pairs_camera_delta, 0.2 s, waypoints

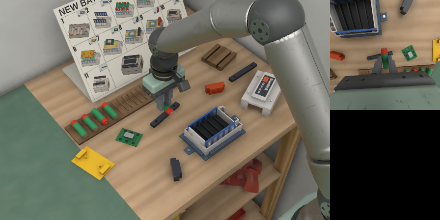R -3 -18 1306, 0 66 75, -77 48 -42, 17. Base. Camera 1065, 0 -66 -75

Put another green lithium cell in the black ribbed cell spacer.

position x=+47 y=+17 z=-15 rotation rx=-0.2 ry=+0.2 rz=-0.1 grip=-4
